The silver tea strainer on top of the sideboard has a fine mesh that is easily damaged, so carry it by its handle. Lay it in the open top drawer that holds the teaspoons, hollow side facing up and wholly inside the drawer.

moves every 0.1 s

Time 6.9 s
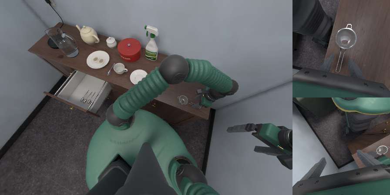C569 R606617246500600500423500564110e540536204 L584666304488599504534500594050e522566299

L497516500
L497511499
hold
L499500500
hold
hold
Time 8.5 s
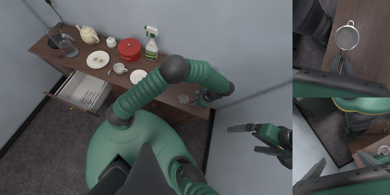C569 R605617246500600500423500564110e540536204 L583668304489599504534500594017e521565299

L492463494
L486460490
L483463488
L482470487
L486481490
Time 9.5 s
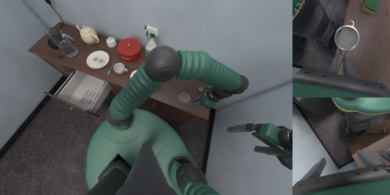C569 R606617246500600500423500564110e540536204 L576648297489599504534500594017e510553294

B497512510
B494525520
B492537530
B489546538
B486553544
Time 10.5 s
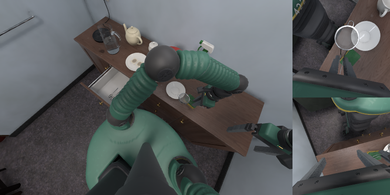C569 R605617246500600500423500564110e539536205 L576648297489599504534500594017e507552294

B491535530
B494524520
L503499497501500501500 B497511510
hold
hold
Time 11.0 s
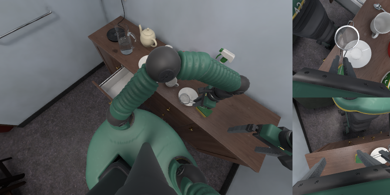C569 R607617245501600500423501564110e543536202 L577648296489599504534500594017e513553292

hold
hold
hold
R497498501 L485498507500498500500 B500500500
L474499513500495500500
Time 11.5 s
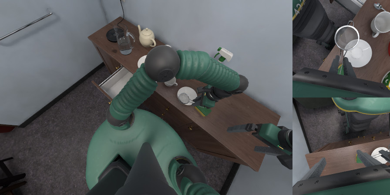C569 R606617246500600500423500564110e540536204 L574648298488599505533499594017e509552293

L463499518500492500500
L456498521500491500500
L451498523500490500500
L450499524500490501500
L451500525500490501500
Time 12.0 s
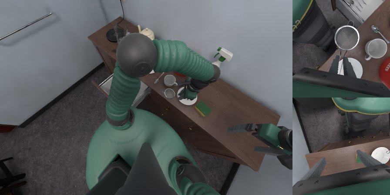C569 R606617246500600500423500564110e541536204 L552649309489599503517499599017e493543291

L451501525500490501500
L451501524500490501500
L450501525500490501500
L450501524500490500500
L451502524500490500500
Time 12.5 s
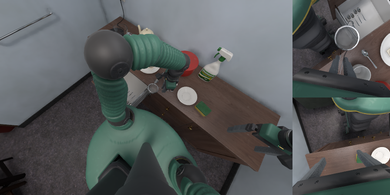C569 R606617246500600500423500564110e541536204 L528650321488599500500500600017e480538286

L451503524500490501500
L451503524500490501500
L452504524500490501500
L452505524500490501500
L451506524500490501500
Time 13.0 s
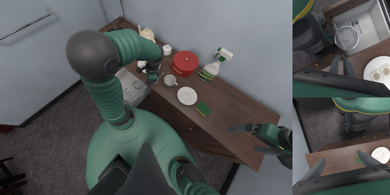C569 R606617246500600500423500564110e541536204 L500653335489599497480501598017e474537285

L452506525501490501500
L452507524501490501500
L452509524501490500500
L452510524501491500500
L452511524501491501500
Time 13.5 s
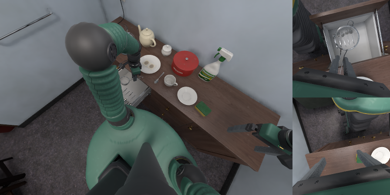C569 R606617246500600500423500564110e541536204 L475658348490599495462501593017e471539293

L453511524500490501500
L453512524500490501500
L453512524501490501500
L454514524501490501500
L457519522501490500500
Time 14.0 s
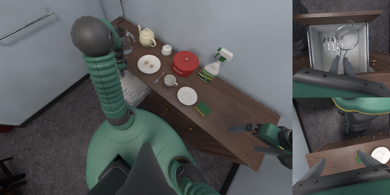C569 R606617246500600500423500564110e541536204 L450665361490599493446501584017e466545308

L463527519501491500500
L473534514501495501500
L484538509
L493535505
L499527501501500500500
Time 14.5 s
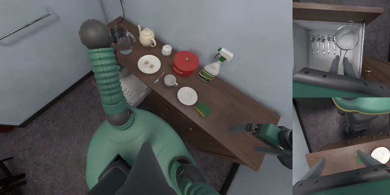C569 R606617246500600500423500564110e541536204 L437683367491599492439501579017e460556323

L501515499
hold
hold
hold
hold
L501498499
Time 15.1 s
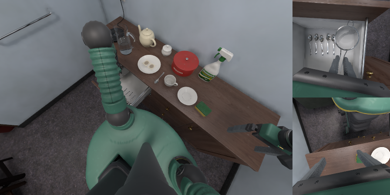C569 R606617245500600500423500564110e541536204 L437687367491599492439500579017e459558326

L502497499
hold
hold
hold
L500512499
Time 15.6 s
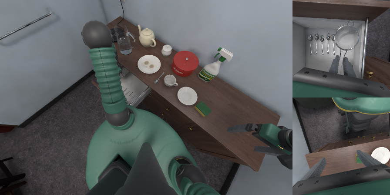C569 R606617246500600500423500564110e541536204 L438687367491599492439500579017e459558326

L500526499499500501500
L499537499
L499542500500500501500
L499547500
L499548500500500501500
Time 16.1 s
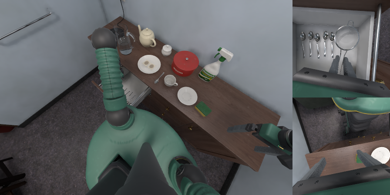C569 R606617246500600500423500564110e541536204 L437707367490599491439501579017e458572337

L499544499
L500538499501500501500
L500529499
L500521499
L500513499
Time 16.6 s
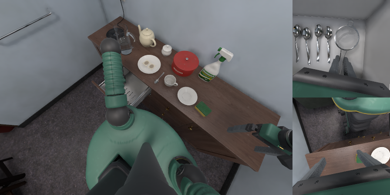C569 R606617245500600500423500564110e541536203 L437727367489599491438500579017e458588345

L500507499
L500502499
hold
hold
L500499499500500500516
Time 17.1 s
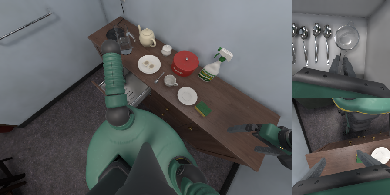C569 R606617245500600500423500564110e541536204 L437729367489599491439500579017e457590345

hold
hold
hold
L500494499
L500486499
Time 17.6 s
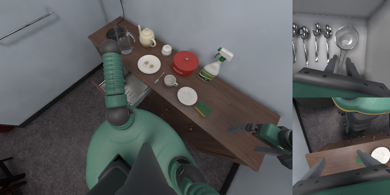C569 R606617245500600500423500564110e541536204 L437729367489599491439500579033e457589345

L500477499
L500469499
L501461499
L501455499
L501452499
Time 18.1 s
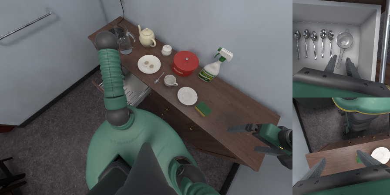C569 R606617245500600500423500564110e541536204 L437710367489599492439500579033e459575339

L501452499
L501452498
L501451498
L501451499
L501453499
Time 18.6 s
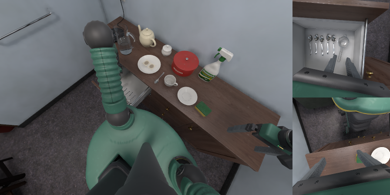C569 R606617246500600500423500564110e541536204 L438684367489599492438500579033e460558326

L500458499
L500464499
L500475499
L500488499
hold
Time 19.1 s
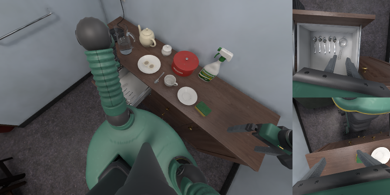C569 R606617246500600500423500564110e541536204 L438671367489599491439500579033e461551318

hold
hold
hold
hold
hold
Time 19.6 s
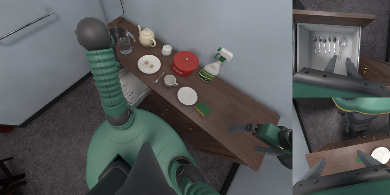C569 R606617246500600500423500564110e541536204 L438672367489599491438500579033e461551318

hold
hold
hold
hold
hold
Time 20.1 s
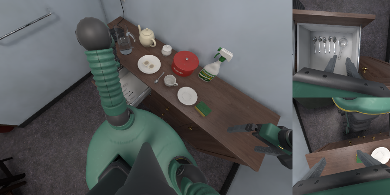C569 R606617246500600500423500564110e541536204 L438672367489599491438500579033e461551318

done
